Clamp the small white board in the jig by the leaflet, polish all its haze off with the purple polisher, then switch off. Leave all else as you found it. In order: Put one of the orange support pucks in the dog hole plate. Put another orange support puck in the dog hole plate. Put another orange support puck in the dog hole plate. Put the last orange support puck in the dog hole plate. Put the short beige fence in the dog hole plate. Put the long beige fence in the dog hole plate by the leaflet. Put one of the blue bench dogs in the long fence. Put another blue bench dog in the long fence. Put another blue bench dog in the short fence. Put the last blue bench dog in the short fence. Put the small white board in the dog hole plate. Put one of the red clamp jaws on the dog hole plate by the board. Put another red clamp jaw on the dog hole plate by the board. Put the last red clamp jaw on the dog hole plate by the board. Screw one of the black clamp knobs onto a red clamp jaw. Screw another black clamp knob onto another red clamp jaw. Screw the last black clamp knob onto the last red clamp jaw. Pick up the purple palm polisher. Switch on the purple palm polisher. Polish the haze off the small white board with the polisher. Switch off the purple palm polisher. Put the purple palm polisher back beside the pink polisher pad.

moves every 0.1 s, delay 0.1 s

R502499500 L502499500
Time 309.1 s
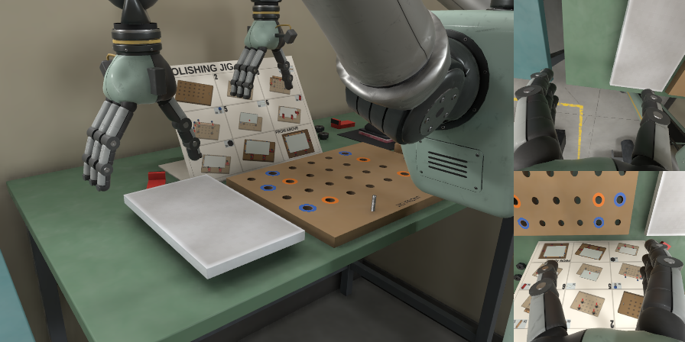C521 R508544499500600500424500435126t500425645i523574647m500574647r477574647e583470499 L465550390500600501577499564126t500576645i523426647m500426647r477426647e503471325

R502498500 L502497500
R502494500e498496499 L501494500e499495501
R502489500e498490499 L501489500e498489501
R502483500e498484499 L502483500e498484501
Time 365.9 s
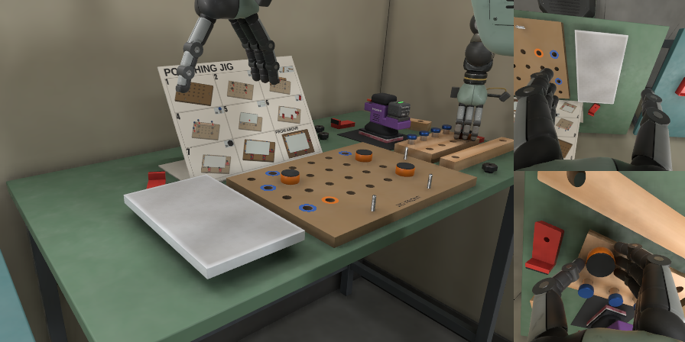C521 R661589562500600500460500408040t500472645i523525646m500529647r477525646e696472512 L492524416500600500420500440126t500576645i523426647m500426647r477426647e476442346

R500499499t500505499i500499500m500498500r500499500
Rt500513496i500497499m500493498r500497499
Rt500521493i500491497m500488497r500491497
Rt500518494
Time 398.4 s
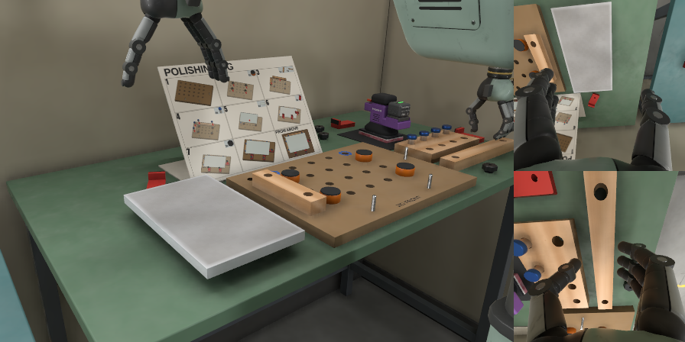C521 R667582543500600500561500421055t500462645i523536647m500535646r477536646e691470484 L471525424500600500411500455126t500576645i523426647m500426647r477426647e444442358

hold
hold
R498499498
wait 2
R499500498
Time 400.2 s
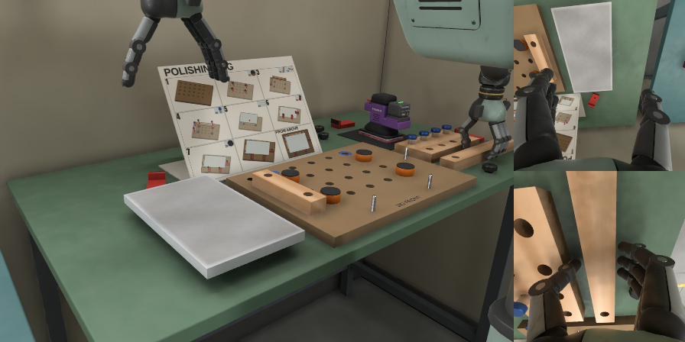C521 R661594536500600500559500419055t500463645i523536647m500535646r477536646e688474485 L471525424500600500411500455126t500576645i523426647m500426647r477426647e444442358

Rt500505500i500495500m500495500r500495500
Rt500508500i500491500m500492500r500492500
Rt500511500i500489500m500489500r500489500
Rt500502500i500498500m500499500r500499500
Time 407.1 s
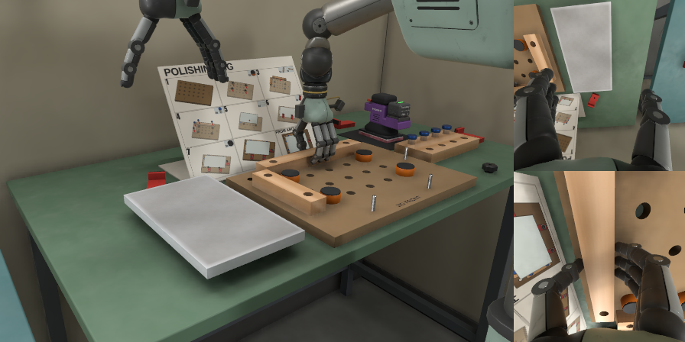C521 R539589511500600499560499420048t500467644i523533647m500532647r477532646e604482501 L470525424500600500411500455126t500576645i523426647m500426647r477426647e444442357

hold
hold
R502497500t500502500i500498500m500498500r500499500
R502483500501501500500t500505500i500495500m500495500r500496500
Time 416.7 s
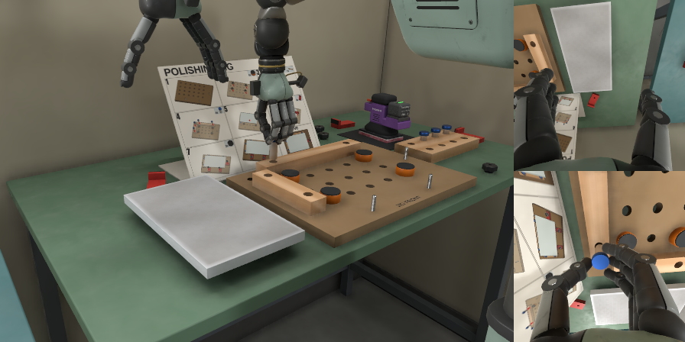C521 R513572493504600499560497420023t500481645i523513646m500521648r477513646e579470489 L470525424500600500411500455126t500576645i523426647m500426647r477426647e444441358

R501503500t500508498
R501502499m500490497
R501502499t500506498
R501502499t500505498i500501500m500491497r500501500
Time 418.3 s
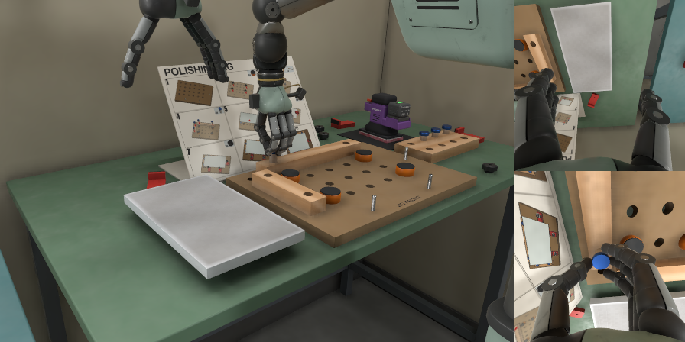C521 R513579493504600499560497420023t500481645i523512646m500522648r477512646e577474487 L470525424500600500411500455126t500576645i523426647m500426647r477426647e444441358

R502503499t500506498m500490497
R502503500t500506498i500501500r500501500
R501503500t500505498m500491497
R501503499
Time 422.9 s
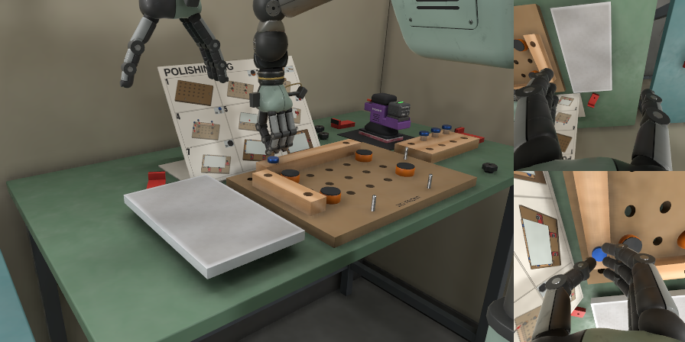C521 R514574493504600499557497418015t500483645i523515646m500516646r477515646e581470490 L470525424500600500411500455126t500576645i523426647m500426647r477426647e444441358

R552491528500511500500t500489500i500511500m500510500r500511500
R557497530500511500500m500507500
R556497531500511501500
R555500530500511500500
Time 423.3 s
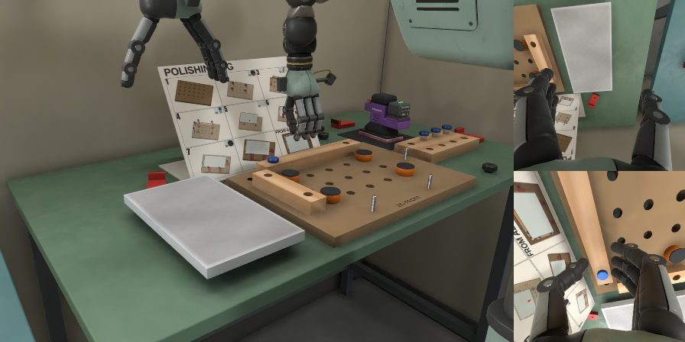C521 R539571507502600499540498408038t500472645i523527646m500527646r477527646e603466502 L471525424500600500411500455126t500576645i523426647m500426647r477426647e444441358

R554499529500511500500
R554499529500511500500e547497510
R555499529500510500500e545496506
R556500530500511500500e545496504
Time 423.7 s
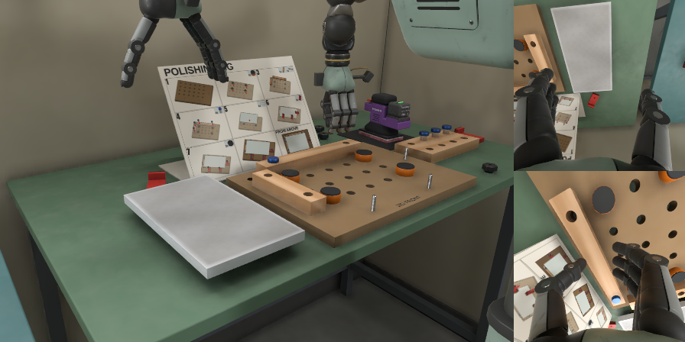C521 R562571520502600499524498403039t500471645i523528646m500528646r477528646e625465506 L470525424500600500411500455126t500576645i523426647m500426647r477426647e444441357

R555500530501511501500
R555499530501511500500
R555499530500511500500
R555499529500511500500
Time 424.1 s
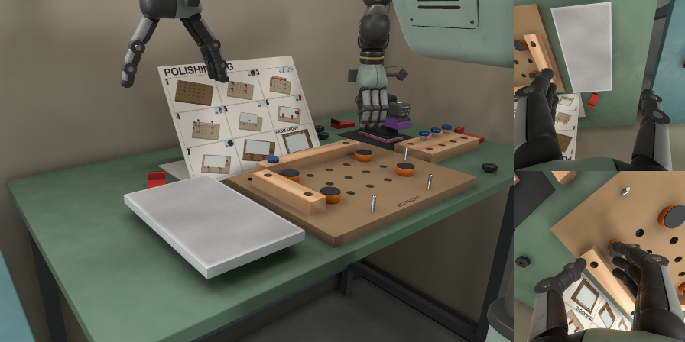C521 R583571532501600499510499401039t500471645i523528646m500528646r477528646e644464506 L471525424500600500411500455126t500576645i523426647m500426647r477426647e444441357

R555500529500511501500
R555500530501511501500
R553500529501510500500
R551499527500510500500
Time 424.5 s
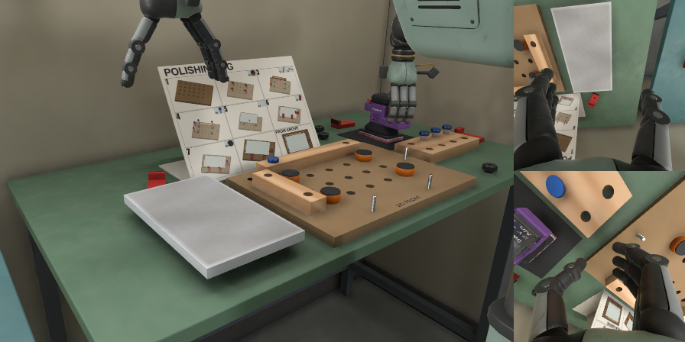C521 R607571545500600499494499400039t500471645i523528646m500528646r477528646e658465502 L471525424500600500411500455126t500576645i523426647m500426647r477426647e444441357

R546499524500509500500
R538499520501508500500
R526504514501506500500
R515510508501505500500
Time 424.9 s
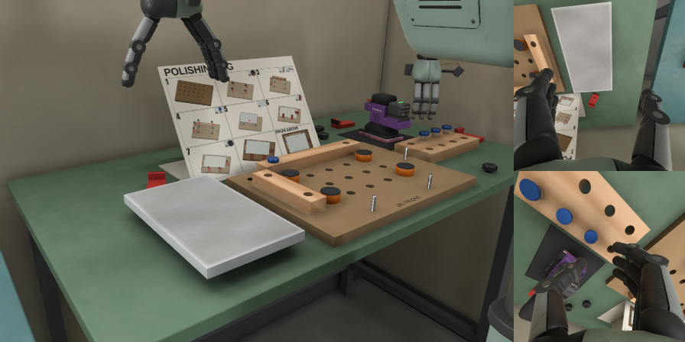C521 R626572556500600499480499402039t500471645i523528646m500528646r477528646e663467500 L471525424500600500411500455126t500576645i523426647m500426647r477426647e444441357

R506509503500503500500
R503504500
R501501499
hold
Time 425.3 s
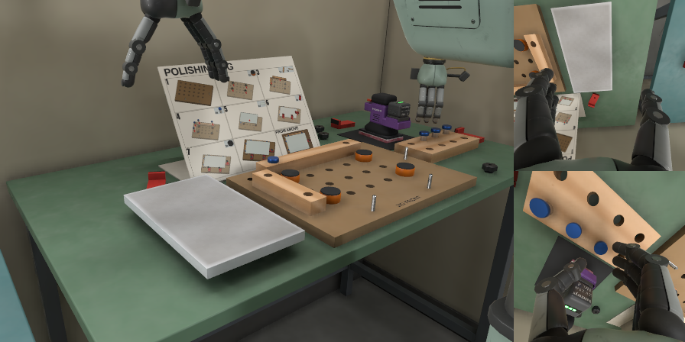C521 R628575557500600499477499403039t500471645i523528646m500528646r477528646e663468501 L471525424500600500411500455126t500576645i523426647m500426647r477426647e444441358

hold
hold
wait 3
R499499498
hold
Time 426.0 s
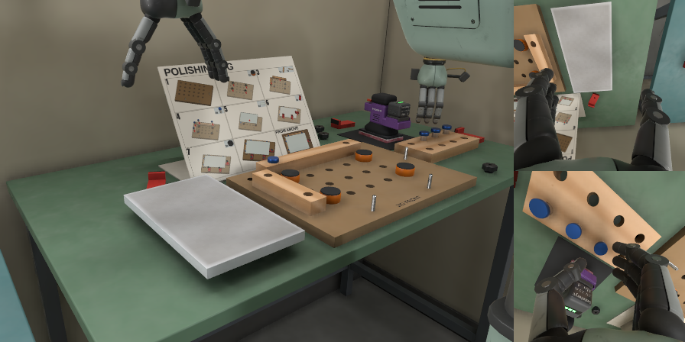C521 R628575557500600499477499403039t500471645i523528646m500528646r477528646e663468501 L471525424500600500411500455126t500576645i523426647m500426647r477426647e444441357

R499499499
hold
hold
R502508498501501500500
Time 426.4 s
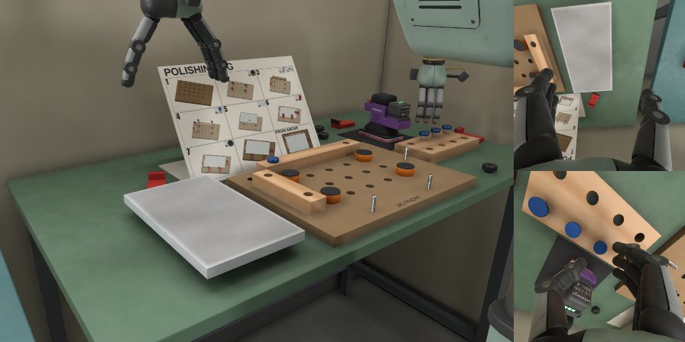C521 R627575557500600499477499403039t500471645i523528646m500528646r477528646e663468501 L471525424500600500411500455126t500576645i523426647m500426647r477426647e444441357

R503517497
R503520498
R501518499
R500515499
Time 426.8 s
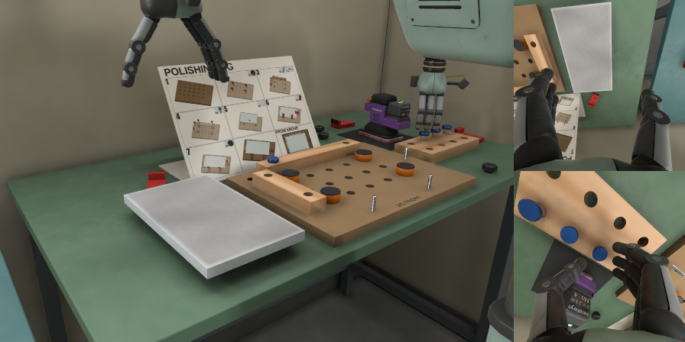C521 R628582556500600500476500403039t500471645i523528646m500528646r477528646e662472501 L471525424500600500411500455126t500576645i523426647m500426647r477426647e444441357

R500510499
R501505499
hold
hold
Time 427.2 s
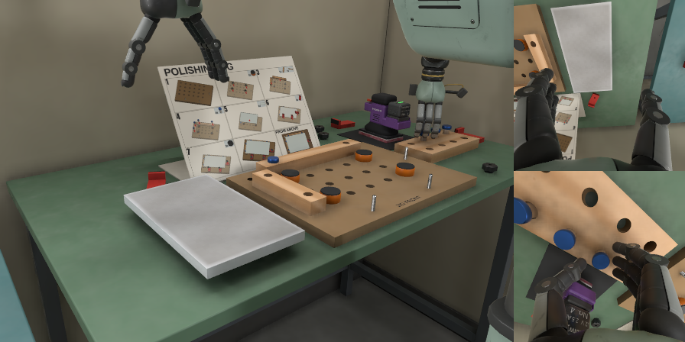C521 R628586556500600500476500403039t500471645i523528646m500528646r477528646e661474501 L471525424500600500411500455126t500576645i523426647m500426647r477426647e444441357

Rt500502500i500498500m500499500r500499500
R500499499t500506500i500495500m500495500r500495500
Rt500509500i500492500m500492500r500492500
Rt500506500i500489500m500489500r500489500
Rt500506500i500495500m500495500r500495500
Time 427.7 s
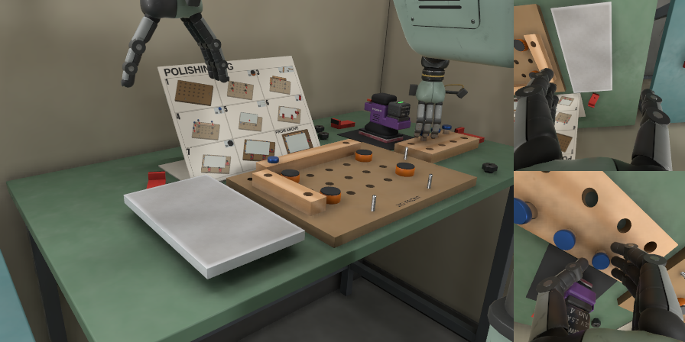C521 R628586556500600500476500403027t500477645i523521647m500521647r477521646e661474501 L471525424500600500411500455126t500576645i523426647m500426647r477426647e444441357

Rt500503500i500495500m500499500r500495500
Rt500504499i500499500m500498500r500499500
Rt500509497i500497499m500494498r500497499
Rt500515494i500494498m500490497r500495498
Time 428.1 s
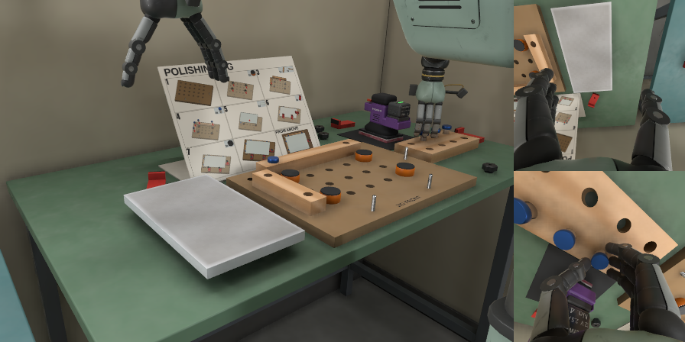C521 R628586556500600500476500403025t500479645i523517646m500522647r477517646e661474501 L471525424500600500411500455126t500576645i523426647m500426647r477426647e444441357

Rt500515493i500494497m500489496r500494497
Rt500514495i500494498m500486496r500494498
Rm500484495
Rt500510497m500483495
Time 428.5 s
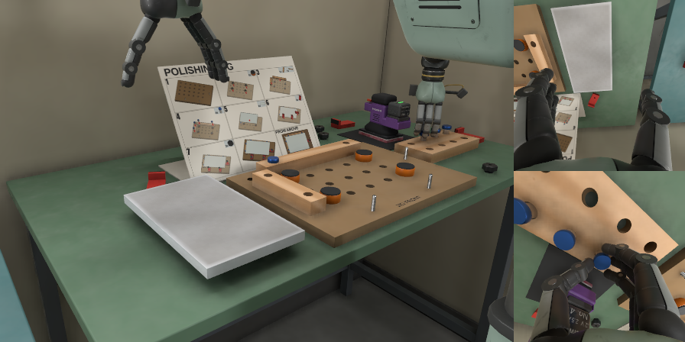C521 R628586556500600500476500403022t500484643i523511644m500524648r477511644e661474501 L471525424500600500411500455126t500576645i523426647m500426647r477426647e444441357

Rm500482494
Ri500499500m500481494r500499500
R500496499
R500482499
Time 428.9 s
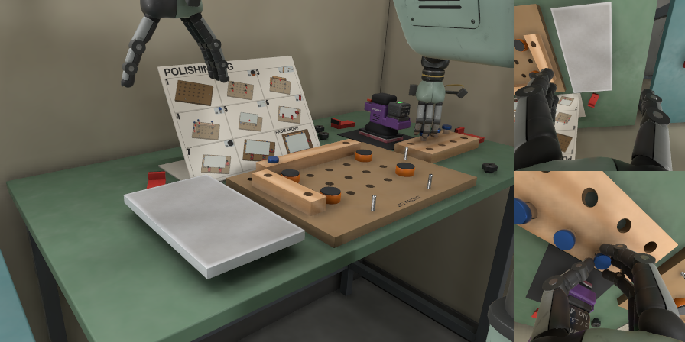C521 R628586556500600500476500403022t500484644i523509644m500524648r477510644e661474501 L471525424500600500411500455126t500576645i523426647m500426647r477426647e444441357

R499466498500499499500e504481499
R494453496501493499500e505474498
R485451491500486500500e504473499
R467468485500484500500
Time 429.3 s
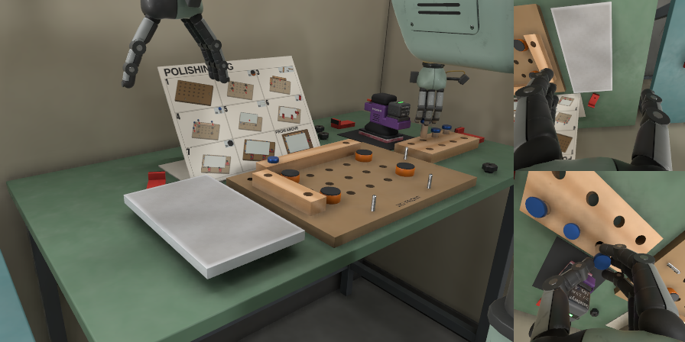C521 R626570556500600501483501401022t500484644i523509644m500523647r477509644e665464500 L471524424500600500411500455126t500576645i523426647m500426647r477426647e444441358

R451488479500484500500t500509497
R443498477499484499500
R443499477499485500500m500482495
R442499475500485500500i500501501m500483495r500501501
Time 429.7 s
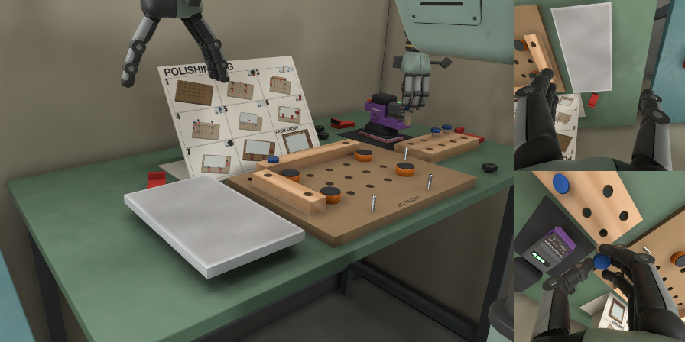C521 R605565547500600500508500400022t500483644i523509644m500523647r477509644e654462503 L471525424500600500411500455126t500576645i523426647m500426647r477426647e444441358

R445499476500485500500e462498508
R446501476500485500500t500508497m500484495e457497506
R448503478500486501500m500486496
R456505481500488501500t500507498i500501500m500487496r500501500
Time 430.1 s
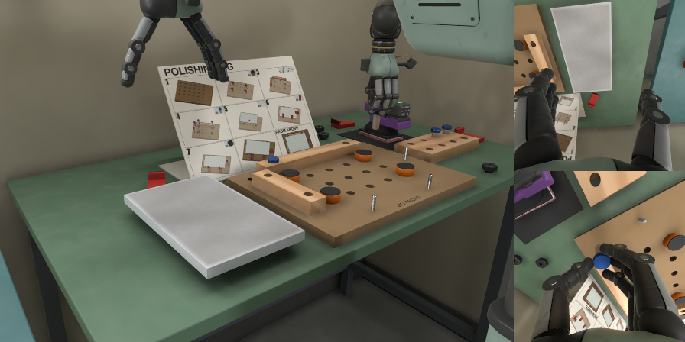C521 R580566537500600500530500405022t500483644i523510645m500523648r477511645e638462506 L471525424500600500411500455126t500576645i523426647m500426647r477426647e444442357

R464504485500490501500t500506498
R475506488500493500500
R482504491500495500500t500506498m500485495
R490502495500497500500
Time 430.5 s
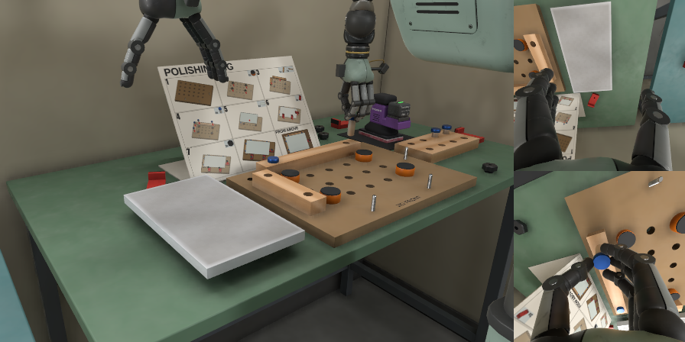C521 R565569531500600500543500410023t500483645i523511645m500523648r477511645e627463506 L470525424500600500411500455126t500576645i523426647m500426647r477426647e444442357

R496500498t500507498m500484495
hold
Rt500508497
hold
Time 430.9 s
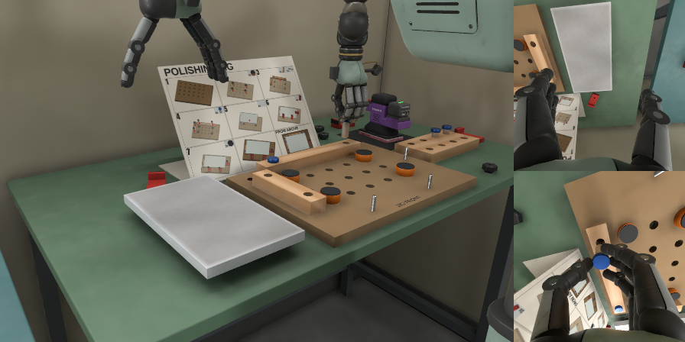C521 R564569531500600500544500410023t500482645i523511645m500522647r477511645e626464506 L470525424500600500411500455126t500576645i523426647m500426647r477426647e444442357

Rt500508497m500486495
hold
hold
R502500499
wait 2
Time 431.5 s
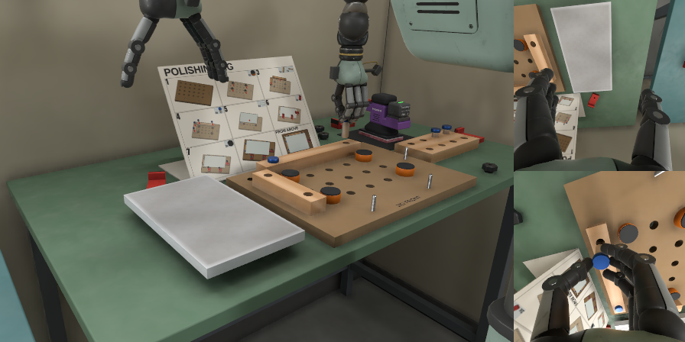C521 R564569531500600500544500410023t500482645i523511645m500522647r477511645e626464506 L470525424500600500411500455126t500576645i523426647m500426647r477426647e444442357

hold
R502500500
R503502500
R503503500499499500500
R503504500
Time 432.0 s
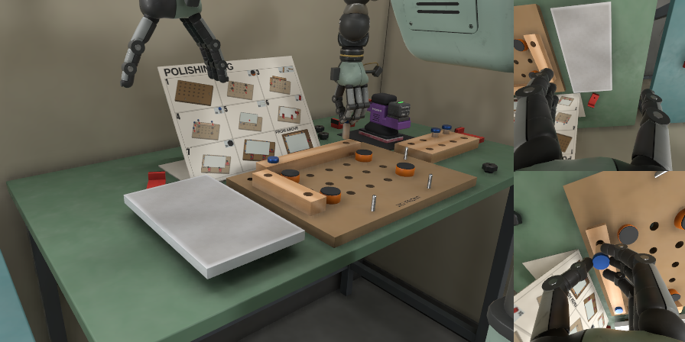C521 R564570531500600500545500410023t500482645i523511645m500522647r477511645e626464506 L470525424500600500411500455126t500576645i523426647m500426647r477426647e444442357

R503504500499500499500
R504504500
R502503500
R501502499499500500500
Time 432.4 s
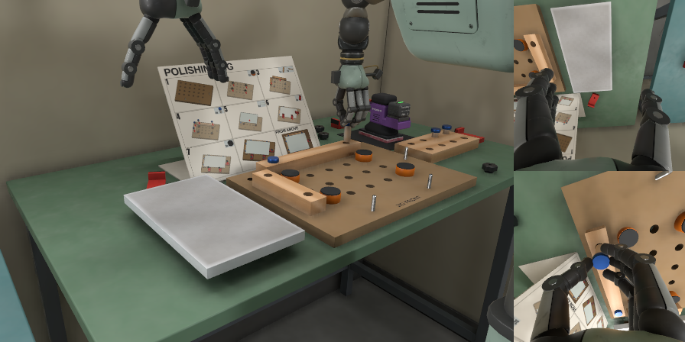C521 R565572531501600499544498410023t500482645i523511645m500522647r477511645e625465506 L470525424500600500411500455126t500576645i523426647m500426647r477426647e444442357

R501502499
R501502499500500500500
R500502499
R501502499
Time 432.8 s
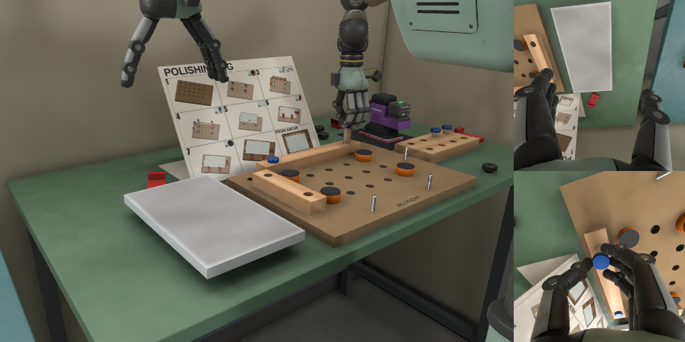C521 R565574531501600498545498410023t500482645i523511645m500522647r477511645e624466506 L470525424500600500411500455126t500576645i523426647m500426647r477426647e444442357

R501503499
R501504499
R501505499
R502505499
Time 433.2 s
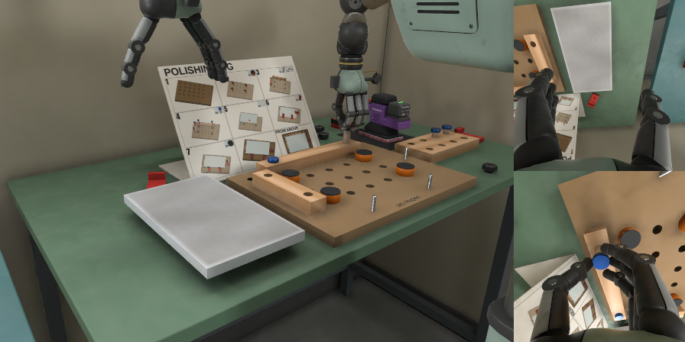C521 R565576531501600498544498410023t500482645i523511645m500522647r477511645e624468506 L470525424500600500411500455126t500576645i523426647m500426647r477426647e444442357

R502504499
R501503499
R501503499
R501503499
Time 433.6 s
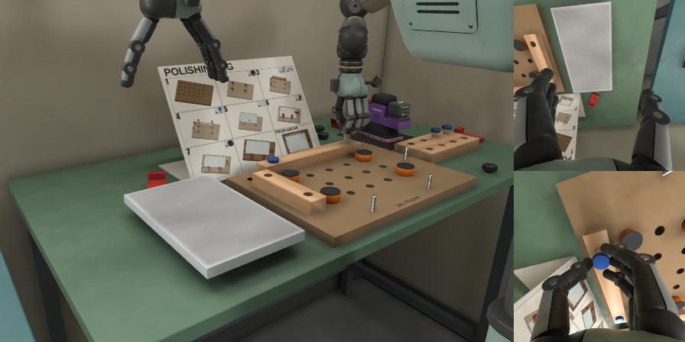C521 R565578531501600498544498410023t500482645i523511645m500522647r477511645e624469506 L470525424500600500411500455126t500576645i523426647m500426647r477426647e444442357

R501503499
R501503499m500485495
R502503499
R502503500
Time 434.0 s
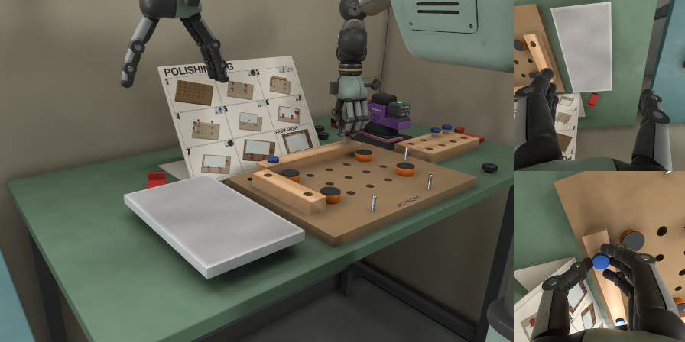C521 R565579531501600498545498410022t500482645i523511645m500522647r477511645e623470506 L470525424500600500411500455126t500576645i523426647m500426647r477426647e444442357

R501503500
R501503499
R501503499
R501504500
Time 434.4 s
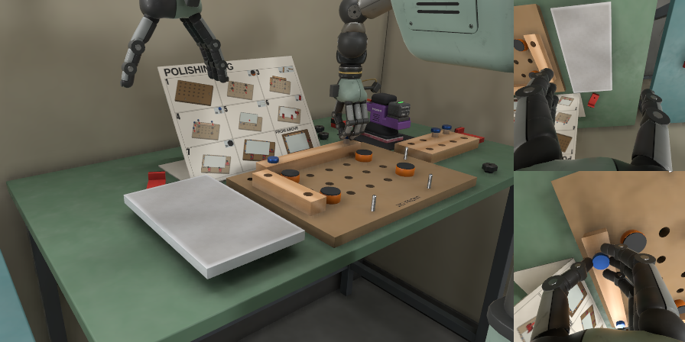C521 R565581531501600498544498410023t500482645i523511645m500522647r477511645e623471506 L470525424500600500411500455126t500576645i523426647m500426647r477426647e444442357

R501505499
R501505499
R501504499
R501502499
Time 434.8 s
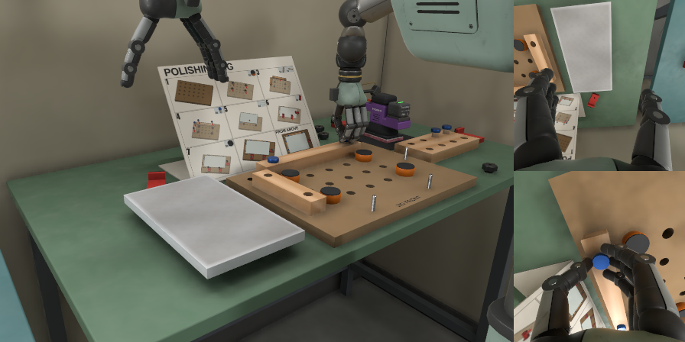C521 R565584531501600498544498410022t500482645i523511645m500522647r477511645e622472506 L470525424500600500411500455126t500576645i523426647m500426647r477426647e444442357

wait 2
Rt500506498m500489497
Rt500502499m500497499
Rt500499500m500501500
Ri500501500r500501500
Rt500499500i500502500m500501500r500502500
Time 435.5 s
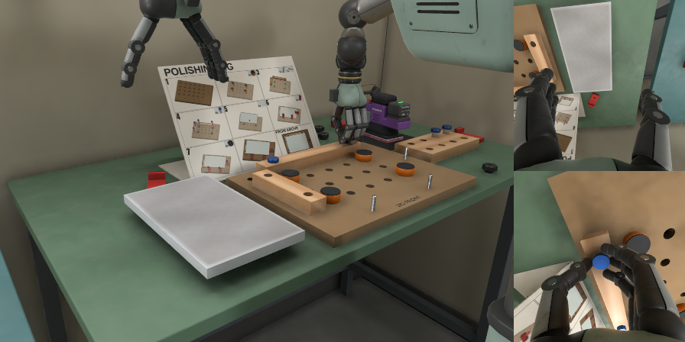C521 R565584531501600498544498410025t500480645i523511645m500523647r477511645e622473506 L470525424500600500411500455126t500576645i523426647m500426647r477426647e444442357

Rt500499500
Rt500496500i500504500m500503500r500504500
Ri500504500m500504500r500504500
Ri500505501m500503500r500505501
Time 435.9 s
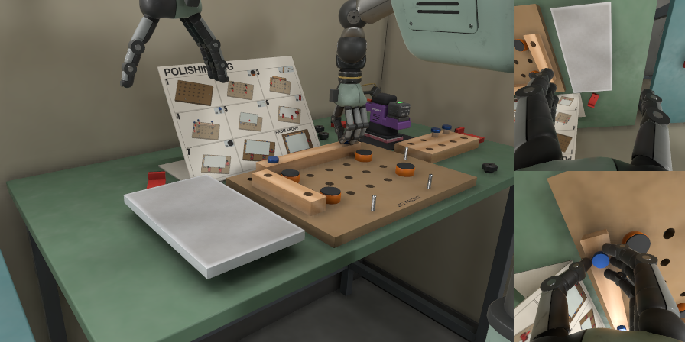C521 R565584531501600498544498410030t500478645i523514645m500526647r477515645e622473506 L470525424500600500411500455126t500576645i523426647m500426647r477426647e444442357

Ri500506501m500500499r500506501
R502498499i500506501m500497499
R502490499i500505501m500496499r500504501
R502484498t500503500i500500501r500500501
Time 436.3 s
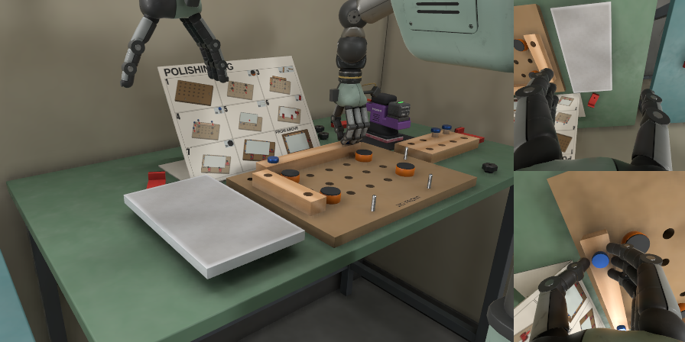C521 R565582531501600498544498410031t500476645i523521646m500525647r477520646e623472506 L470525424500600500411500455126t500576645i523426647m500426647r477426647e444442357

R502488498t500506500i500495501m500495500r500496501
Rt500510499i500490500m500492500r500491500
Rt500506500i500495500m500490500r500496500
Rt500505500i500495500m500495500r500495500
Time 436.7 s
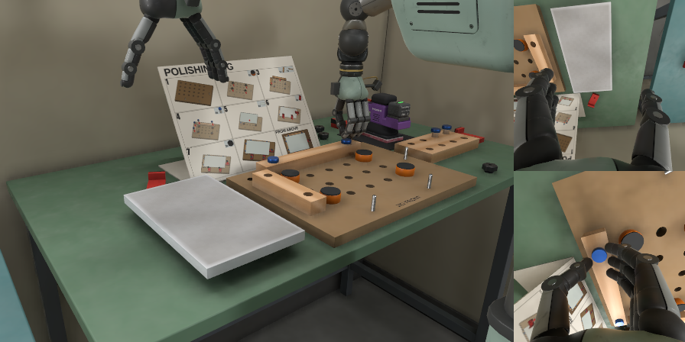C521 R565579531501600498544498410015t500484645i523514646m500516647r477515646e624470506 L470525424500600500411500455126t500576645i523426647m500426647r477426647e444442357

Rt500504500i500497500m500495500r500496500
Rt500501500i500499500m500499500r500499500
Rt500506498i500497499m500497499r500498499
Rt500502500i500499500m500499500r500499500
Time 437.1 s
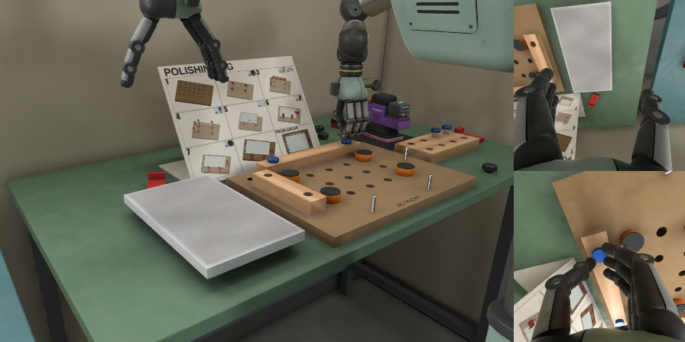C521 R565579531501600498544498410009t500487644i523512646m500513646r477512646e624470506 L470525424500600500411500455126t500576645i523426647m500426647r477426647e444442357

Rt500502499m500499500r500499500
R501500499t500507497i500496499m500496499r500496499
R501503499t500499500i500499500m500499500r500499500
R501505499t500501500
R501506499t500497502i500502501m500500501r500501501
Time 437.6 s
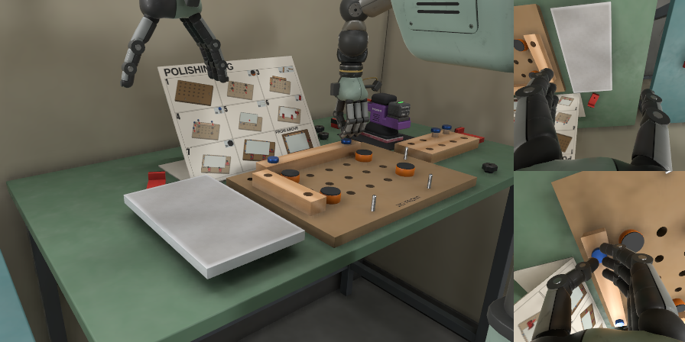C521 R565581531501600498544498410004t500490643i523510646m500511646r477510646e623471506 L470525424500600500411500455126t500576645i523426647m500426647r477426647e444442357

R501505500
Rt500498501i500501500
R502498499t500495501i500503500m500502500r500502500
R502483499500503500500t500490501i500506500m500506500r500506500
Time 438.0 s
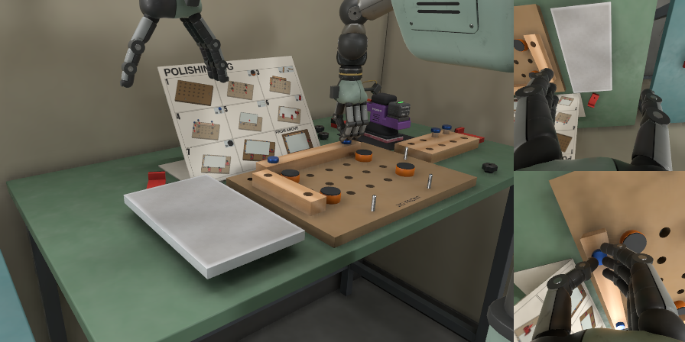C521 R565581530501600498545498410006t500488644i523511647m500512647r477511647e623471506 L470525424500600500411500455126t500576645i523426647m500426647r477426647e444442357

R506470496500506500500t500488501i500509500m500510500r500509500
R523473486501510500500t500488500i500511500m500511500r500511500
R540485481501513500500t500489500i500512500m500512500r500512500e543489500
R551494499500513501500t500491500r500509500
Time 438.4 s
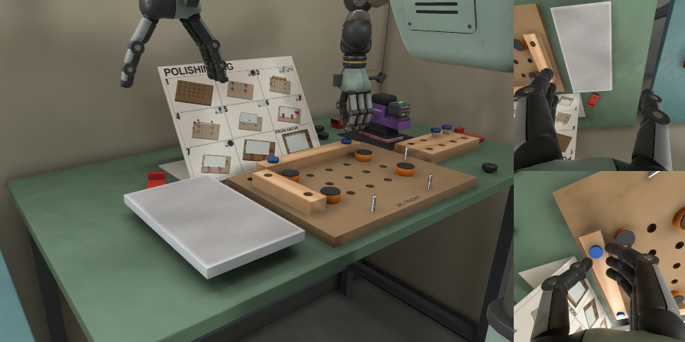C521 R573572526501600499532499405029t500476645i523522647m500523647r477522647e636465506 L470525424500600500411500455126t500576645i523426647m500426647r477426647e444442357

R554498521500512501500i500506500r500506500
R554500532500512500500t500497500
R552500533500512500500
R554500533500512500500
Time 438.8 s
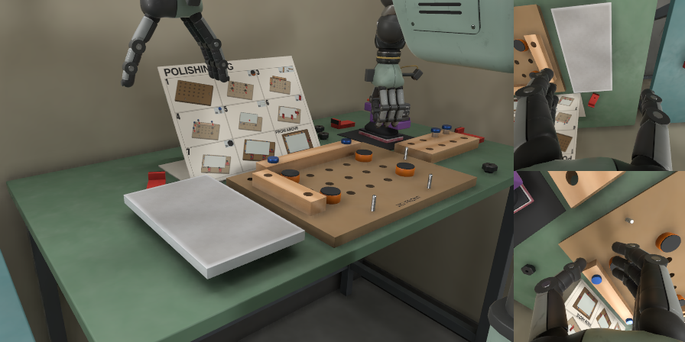C521 R596571538500600499514499401040t500471645i523528647m500528647r477528647e653465504 L471525424500600500411500455126t500576645i523426647m500426647r477426647e444442357

R554499531500512500500e522498494
R554499531500512500500
R553499532501512500500
R551500531501511500500
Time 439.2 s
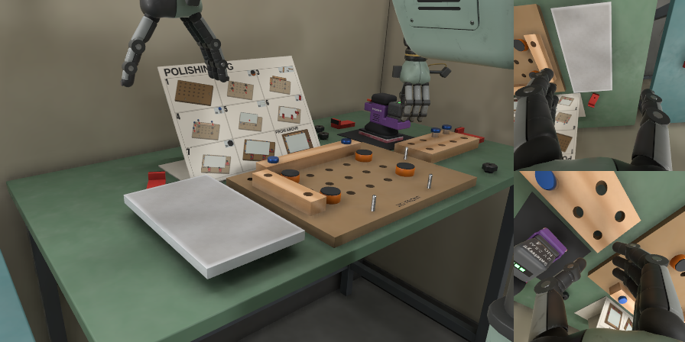C521 R617571550500600499498499400040t500471645i523528647m500528647r477528647e662466501 L471525424500600500411500455126t500576645i523426647m500426647r477426647e444442357

R547499529501510500500
R542499525501509500500
R532501519501508500500
R520506512501506499500
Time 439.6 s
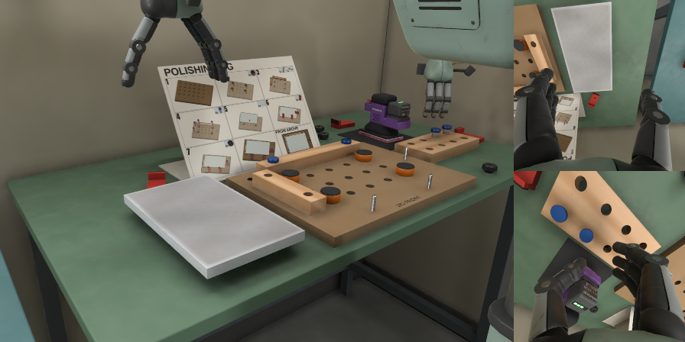C521 R636572562499600500483500401040t500471645i523528647m500528647r477528647e664468500 L471525424500600500411500455126t500576645i523426647m500426647r477426647e444442357

R511510505500505499500
R504508501
R501503500
hold
